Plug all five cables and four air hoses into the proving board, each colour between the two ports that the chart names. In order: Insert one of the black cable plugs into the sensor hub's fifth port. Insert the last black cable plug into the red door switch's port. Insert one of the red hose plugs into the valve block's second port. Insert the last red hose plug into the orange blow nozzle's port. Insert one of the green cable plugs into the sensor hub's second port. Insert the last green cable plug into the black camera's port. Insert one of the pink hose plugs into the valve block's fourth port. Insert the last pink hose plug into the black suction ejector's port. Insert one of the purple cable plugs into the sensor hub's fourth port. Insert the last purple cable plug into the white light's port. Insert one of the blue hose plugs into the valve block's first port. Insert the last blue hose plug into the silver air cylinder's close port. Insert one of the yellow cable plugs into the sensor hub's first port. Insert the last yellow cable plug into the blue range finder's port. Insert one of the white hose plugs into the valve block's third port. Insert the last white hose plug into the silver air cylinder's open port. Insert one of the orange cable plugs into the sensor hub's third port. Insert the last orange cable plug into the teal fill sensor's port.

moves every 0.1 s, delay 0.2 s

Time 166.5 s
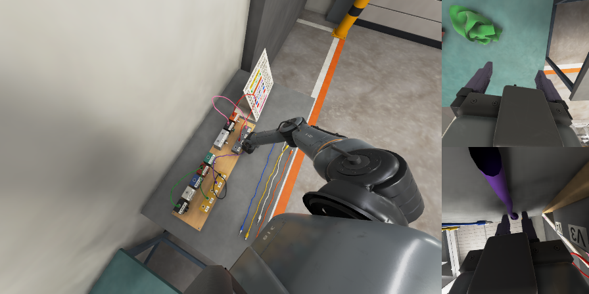C568 R571737366551557564422500563028e574624314 L389687124500600500570500571094e470647161 E455568

hold
R501502500499500501500
hold
hold
hold
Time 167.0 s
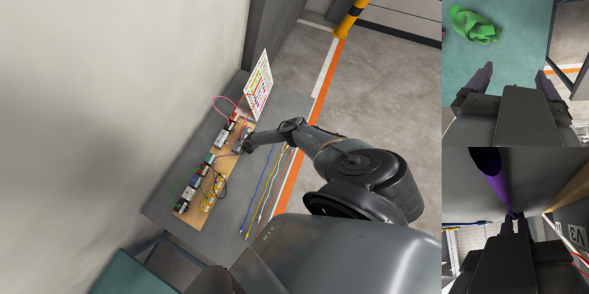C568 R571737366551557564422500563014e574624314 L389687124500600500570500571094e470647161 E455568

hold
R500489500500500501500
R500474500500499503500
R499461502501498508500
R495454500501497513500
R492453496500496516500
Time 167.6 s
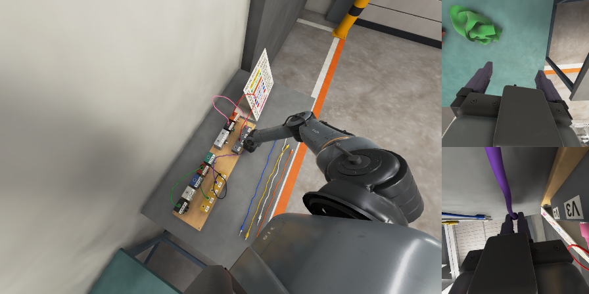C568 R571729366548559565421497562013e579620318 L389687124500600500570500571094e470647161 E455568

R489454493500496517500
R484456489499496518500
R479458485498496518500
R473461479497496517500
R468466475496496517500
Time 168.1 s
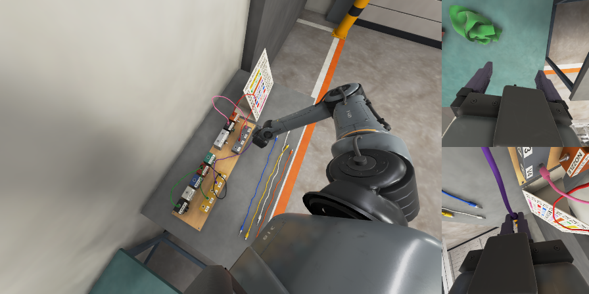C568 R564704362523571567422472556013e602595326 L389687124500600500570500571094e470647161 E455568

R463473471495496516500
R459479468494496515500
R456487466493497515500
R457493464492498515500e494502504
R456496463492498514500
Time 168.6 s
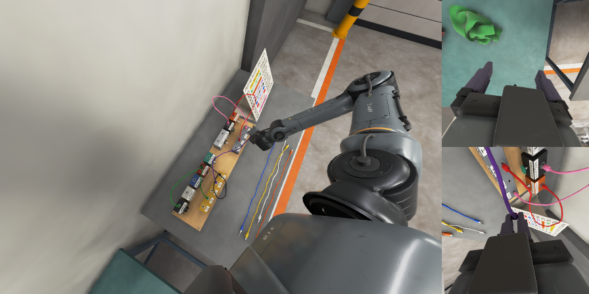C568 R545689346495580560430455555013e611582325 L389687124500600500570500571094e470647161 E455568

R455499464491498513500
R456501462490499512500
R457501462489500511500
R456500462489501510500
R457500463488502510500e475519504
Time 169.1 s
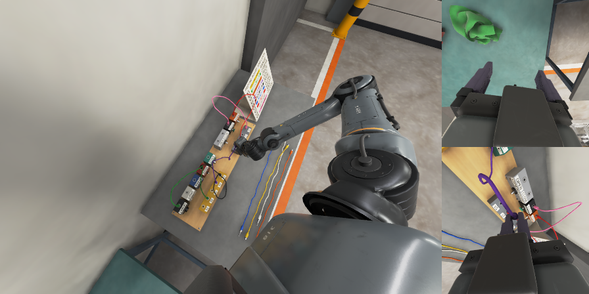C568 R518688323471585544442448563013e603590328 L389687124500600500570500571094e470647161 E455568

R458501462487502510500
R458500463487503509500
R458500463487504508500
R458500463487505507500
R459500463487506507500e468524494
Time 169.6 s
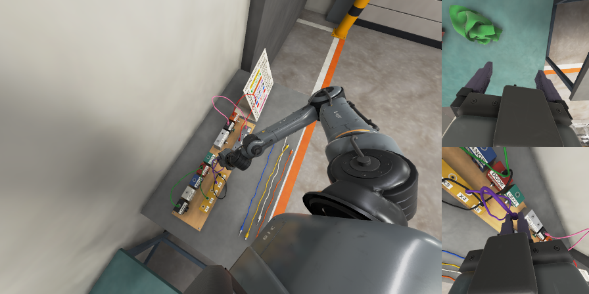C568 R494688302458587525455456577013e588602328 L389687124500600500570500571094e470647161 E455568

R459501463486507506500e468523492
R460503464486508506500e469524488
R461505465486509506500e471524485
R462508466486510505500e473524483
R464512468486511504500e474523480
